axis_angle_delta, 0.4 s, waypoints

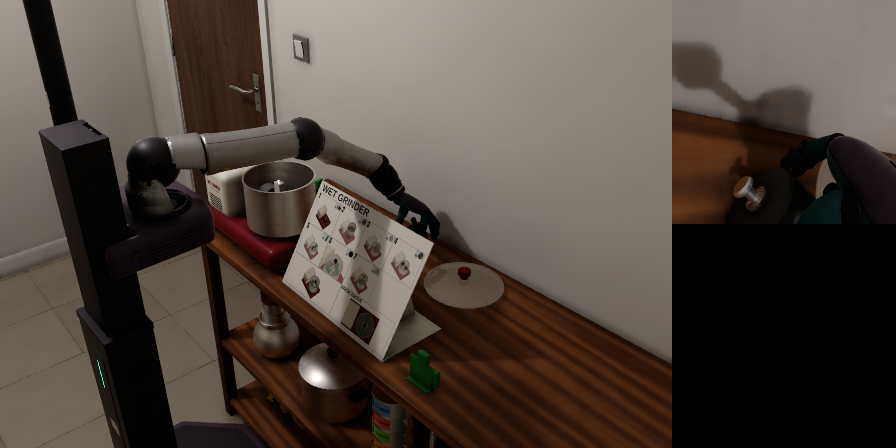R 751 -130 49, -17 -20 -97, 77 -64 -1, 93, tips 15 -7 124, 23 100 125, 7 101 126, -10 40 67, -21 39 60. Base. Camera -466 -1304 1054, 54 68 -50, 77 -63 -3

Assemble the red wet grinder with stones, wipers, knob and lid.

position: 0.0 0.0 -0.1; rotation: -0.11 -0.95 0.31 0.1; gripper: 6.9; thumb: 0.0 1.2 0.0; index: 0.0 -1.2 0.0; middle: 0.0 -1.1 0.0; ring: 0.0 0.0 0.0; little: 0.0 0.0 0.0
base: 0.0 0.0 0.0
